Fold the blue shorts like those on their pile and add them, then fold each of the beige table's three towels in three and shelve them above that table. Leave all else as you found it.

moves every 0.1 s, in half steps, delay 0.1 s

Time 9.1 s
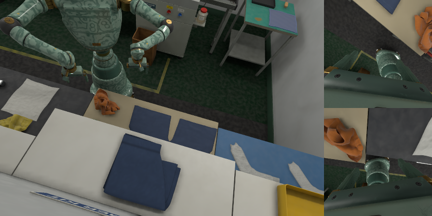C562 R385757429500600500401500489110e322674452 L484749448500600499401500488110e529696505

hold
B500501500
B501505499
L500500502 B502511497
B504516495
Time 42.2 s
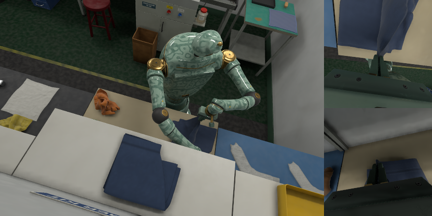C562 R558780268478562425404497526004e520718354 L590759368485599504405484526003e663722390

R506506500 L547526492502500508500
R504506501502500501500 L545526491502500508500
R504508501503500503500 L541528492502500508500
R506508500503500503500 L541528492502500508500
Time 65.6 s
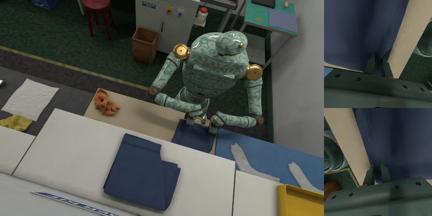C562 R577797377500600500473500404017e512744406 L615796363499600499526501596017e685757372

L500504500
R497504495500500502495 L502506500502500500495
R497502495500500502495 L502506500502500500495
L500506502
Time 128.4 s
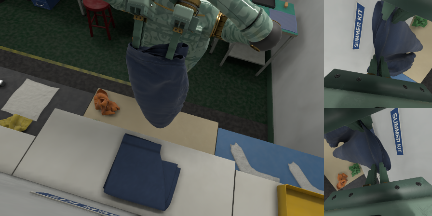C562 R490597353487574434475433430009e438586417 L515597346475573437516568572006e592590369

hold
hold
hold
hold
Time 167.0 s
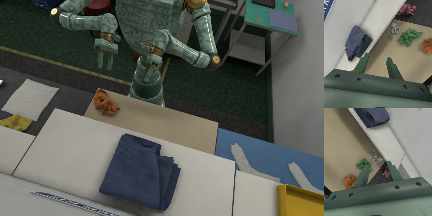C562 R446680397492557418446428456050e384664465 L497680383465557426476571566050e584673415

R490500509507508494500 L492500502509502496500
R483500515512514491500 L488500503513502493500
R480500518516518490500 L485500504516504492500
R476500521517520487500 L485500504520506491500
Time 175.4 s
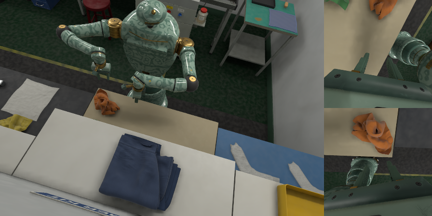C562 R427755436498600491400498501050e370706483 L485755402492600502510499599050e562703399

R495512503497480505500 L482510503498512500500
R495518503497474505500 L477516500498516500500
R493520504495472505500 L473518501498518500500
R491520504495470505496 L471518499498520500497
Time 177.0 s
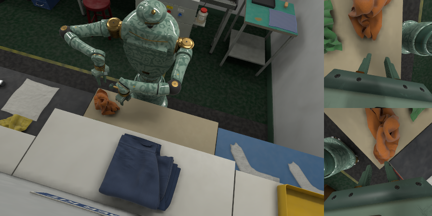C562 R420772438496597475434478428036e367718498 L462771401492600503560503580038e539718402

R493522504496470507500 L469518502497518503500
R493520504495470505500 L471518501497520503500
R495518503495472505500 L475516498498518500500
R495516503495474505500 L477514500498516500500
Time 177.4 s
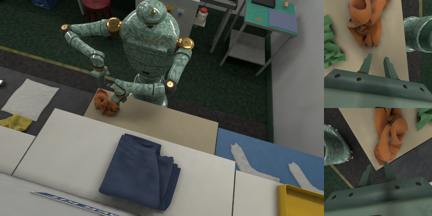C562 R418777439498596471454473415032e366719503 L456775401492600502571504571034e533722405

R497512503497482503500 L484512500498512500500
R499508502499488502497 L488508501499508502500
R498502500499494502500
R500500500 L498500500500500500500
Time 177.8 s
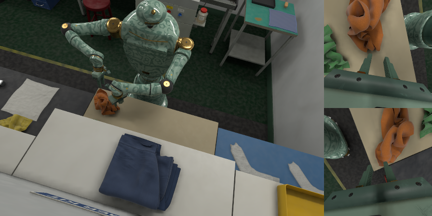C562 R418780439499595469468470410031e366719506 L452778401492600502577505564034e528724407

hold
hold
hold
hold
R500506500 L500506502
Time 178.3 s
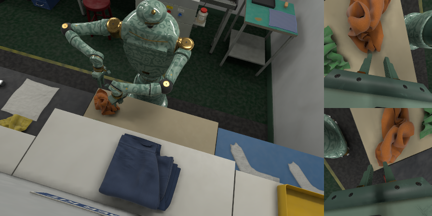C562 R418780439499595468468470410029e366719506 L451778401492600503577505564034e528724407

R500514498 L497514503500500498500
R499520496498498499500 L495522505
R497524497 L495528505497502497500
R499526494498500500500 L495534505497500497500
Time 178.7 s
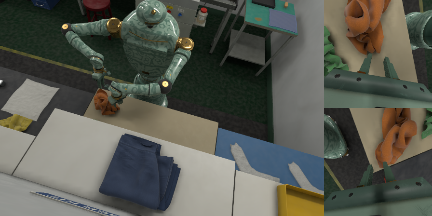C562 R417783438500594467469469410029e366720506 L451782401493600502577504564034e527726408

R500528492 L495536505499500496500
R498528490498500500500 L499540502499500494500
R498524490496500501500 L498538500497500495500
R498520490 L499534502499500496500
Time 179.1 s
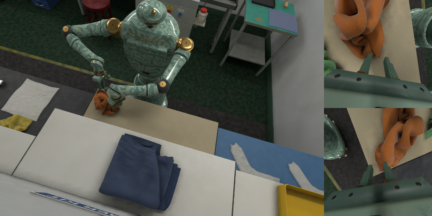C562 R417789437500594466469468411029e367723505 L450790402497600501577502563034e524730411

R498516490 L500528500499500496500
R498512492498500500500 L502522500
R499508496 L502516500498500499500
R501504498
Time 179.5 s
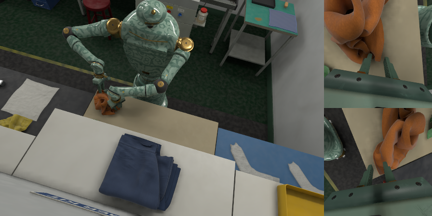C562 R416793435499594465469466411029e367725504 L450796402499600500577501563034e521733413

hold
hold
hold
R500498502500500500491 L500500502500500500488
hold
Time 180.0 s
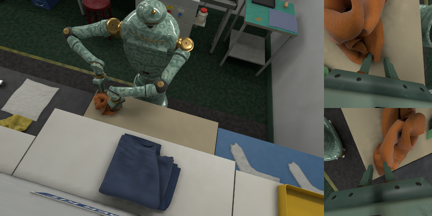C562 R416793434499594465469466411029e367725504 L450796402499600500577501563034e521733413

hold
hold
R500500500500500500490 L500498500500500500489
hold
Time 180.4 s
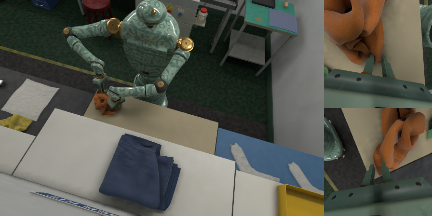C562 R416793434499594465469466411020e367725504 L450796402499600500577501563022e521733413

hold
R500498502
hold
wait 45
R500500500500500500490 L500500502500500500494
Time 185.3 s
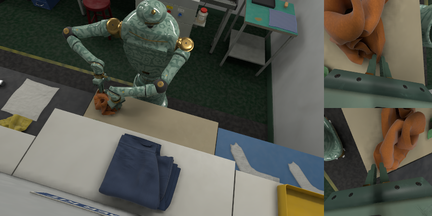C562 R416793434499594465469466411010e367725504 L450796402499600500577501563011e521733413

L500500502500500500494
hold
hold
hold
L500498500500500500490
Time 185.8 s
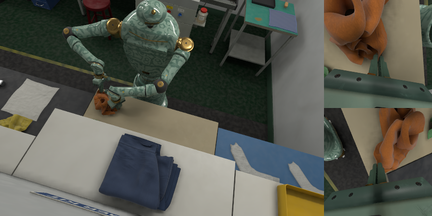C562 R416793434499594465469466411002e367725504 L450796402499600500577501563005e521733413

hold
hold
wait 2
R501490498 L509490502500496500500
R503480495502500500500 L516480504498492500500
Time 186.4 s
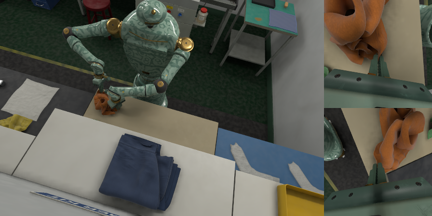C562 R416793434499594465469466411002e367725504 L450796402499600500577501564004e521733413

R504470493504500501500 L524468506498488500500
R505464488504500501500 L531458509498484500500
R507458486504500501500 L537450507498482500500
R509454485506500500500 L539448509498482500500
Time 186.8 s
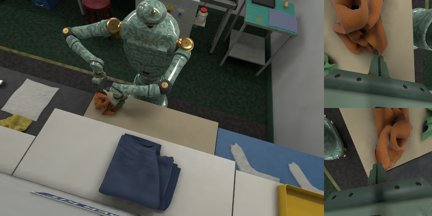C562 R417787432499594467469469410002e367724501 L455789403498600497570503571004e527730409

R511452487507500502500 L541446506498482499500
R511452487507500502500 L540446504496480499500
R513452486506500500500 L540446502496480501500
R515452486504500501500 L540448502498482500500
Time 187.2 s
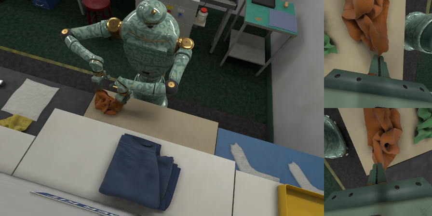C562 R419776429498596472469473409002e368722495 L463777404498600494560506580004e536722403

R517452487e506474466 L541448500498484500500
R519450487502498501500e507470463 L543448497496486501500
R523450486503498503500e510474458 L543448497496488501500
R527450485 L543448497497488503500
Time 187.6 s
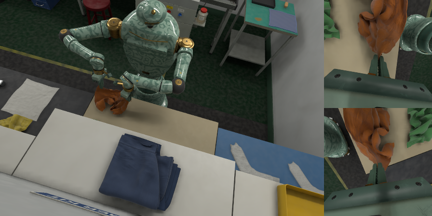C562 R423766426497596474470474408002e369717488 L472766404498600491551509586004e544712400

R531450484502498501500 L544448495497488503500
R531448484502498501500 L544450495496488501500
R533448483 L544450495496488501500
R533448483501498504500 L542448495496488501500
